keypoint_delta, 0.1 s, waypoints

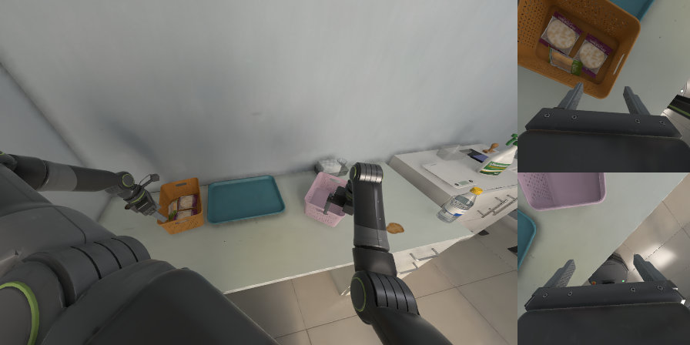R 304 531 367, 0 100 0, 83 0 -55, 110. L -413 598 441, 25 96 13, 65 -7 -76, 76. Camera 759, 0 65 76, 100 0 0

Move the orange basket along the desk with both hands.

R500499500500501499500501499 L528520490513485537575475503
